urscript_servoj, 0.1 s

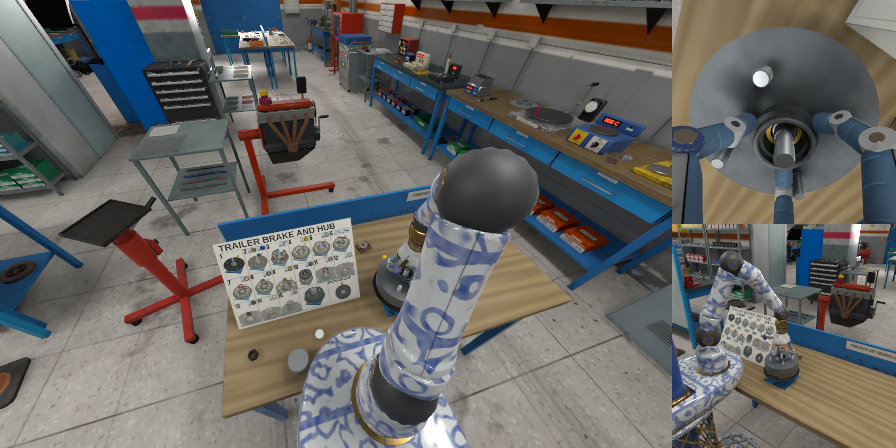R joints 36 18 2 127 -1 35 -33, 349 -201 964, 0 0 -100, 100 -1 0, 56, tips 0 -37 146, 31 18 146, -30 17 146. Torso joints 590. Base. Head -15 46. Camera 19 130 1616, 67 -18 -72, -26 -97 0
servoj([0.6320, 0.3085, 0.0297, 2.2237, -0.0223, 0.6119, -0.5763])
rq_move(155)
set_thumb([0.000, -0.037, 0.146])
set_index([0.031, 0.018, 0.146])
set_middle([-0.030, 0.017, 0.146])
set_torso([0.590])
set_base([0.000, 0.000, 0.0000])
set_head([-0.2597, 0.7992])

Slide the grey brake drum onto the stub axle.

servoj([0.6323, 0.3144, 0.0290, 2.2293, -0.0222, 0.5994, -0.5771])
rq_move(181)
set_thumb([0.000, -0.001, 0.129])
set_index([-0.009, -0.008, 0.120])
set_middle([0.008, -0.007, 0.121])
